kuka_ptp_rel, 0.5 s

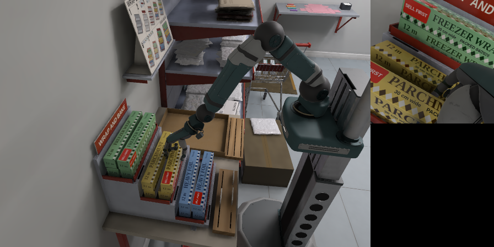R joints -22 41 109 -11 27, 600 252 1062, 1 30 -95, 100 1 1, 33, tips 14 14 124, 15 79 126, 6 45 63. Torso joints 829. Base. Camera 407 986 1845, 15 -77 -62, -98 -19 -1

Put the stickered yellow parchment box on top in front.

PTP_REL {A1 -1.15, A2 1.62, A3 7.73, A4 -25.77, A5 0.57}
GRIP(32.9)
SET_middle({middle_x 0.0, middle_y -1.5, middle_z 8.8})
